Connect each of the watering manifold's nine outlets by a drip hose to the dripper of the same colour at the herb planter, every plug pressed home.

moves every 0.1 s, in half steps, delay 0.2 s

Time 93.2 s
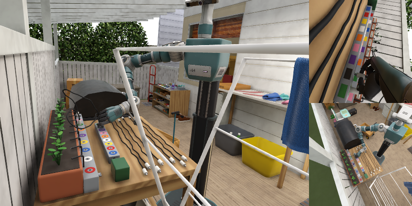C514 R431589485411546503492490401000t514537605i519558607m506545562r490543556l478542551e457514569

R506512507498500494500
hold
hold
hold
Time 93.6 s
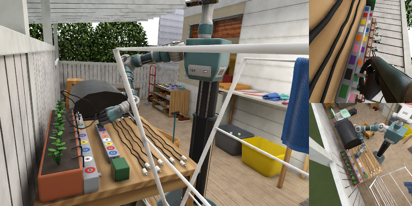C514 R431590485413549502492489401000t513537605i519558608m506545562r490543556l478542551e457514570

R506516509494504500500t508524484i505477483m500500501
R509520510484508500500t508527480i505474479
R509524512480510501500
R509528512482510501500
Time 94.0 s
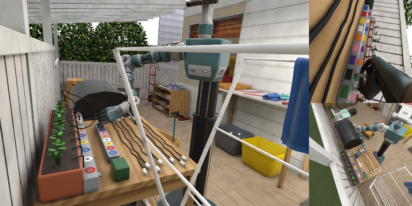C514 R431590486413549501489482402000t512538605i518558607m506545563r490543556l478542551e457516570

R513526509486506502500t510526480
R514526507490504501500
R511526503491504498500
R509528502493504498500i507472479
